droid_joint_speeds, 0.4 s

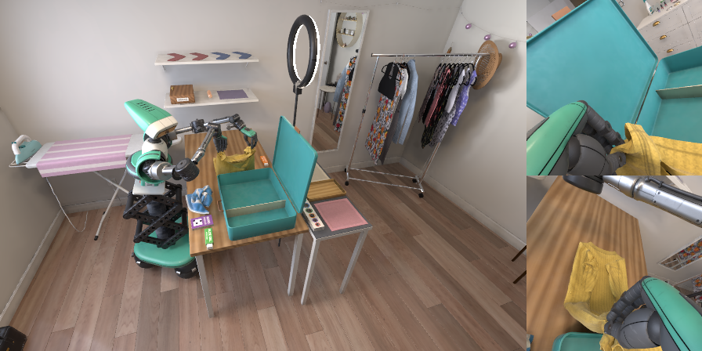R joints 128 48 -87 105 116 -75 -5, 460 -76 1083, -4 -9 -100, 41 91 -10, 0, tips 15 42 124, 18 57 125, 5 53 126, -12 48 121, -28 50 109. L joints 108 8 -68 54 82 -61 -1, 688 -80 1083, 16 -17 -97, -68 70 -23, 0, tips 14 -34 124, 21 -51 126, 2 -48 126, -13 -47 121, -28 -49 109. Torso joints 178. Base. Camera 339 -1525 1895, 23 78 -58, 96 -27 2

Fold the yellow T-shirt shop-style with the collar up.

[-0.06, -0.29, -0.12, -0.02, -0.08, 0.23, 0.07, 1.00, 0.000, 0.000, 0.000, 0.000, 0.000, 0.000, 0.000, 0.000, 0.000, 0.000, 0.000, 0.000, 0.000, 0.000, 0.000, -0.17, 0.32, 0.05, 0.25, 0.11, -0.06, -0.24, 1.00, 0.000, 0.000, 0.000, 0.000, 0.000, 0.000, 0.000, 0.000, 0.000, 0.000, 0.000, 0.000, 0.000, 0.000, 0.000, -0.002, 0.000, 0.000, 0.000]
